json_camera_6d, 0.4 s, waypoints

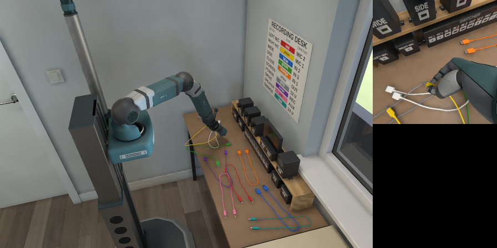R 215 45 1830, -6 10 99, 80 60 -1, 0, tips 16 36 124, 17 57 125, 7 45 63. Base. Camera 1219, -9 -79 -60
{"arm": {"position": [0.215, 0.045, 1.830], "rotation": [0.596, -0.795, 0.116, 0.801, 0.599, -0.010], "gripper": 0.000, "thumb": [0.016, 0.036, 0.124], "index": [0.017, 0.057, 0.125], "middle": [0.007, 0.045, 0.063]}, "base": [0.000, 0.000, 0.000]}

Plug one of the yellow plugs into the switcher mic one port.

{"arm": {"position": [0.265, 0.065, 1.853], "rotation": [0.610, -0.787, 0.091, 0.792, 0.610, -0.034], "gripper": 0.000, "thumb": [0.018, 0.052, 0.118], "index": [0.018, 0.042, 0.119], "middle": [0.007, 0.045, 0.063]}, "base": [0.000, 0.000, 0.000]}
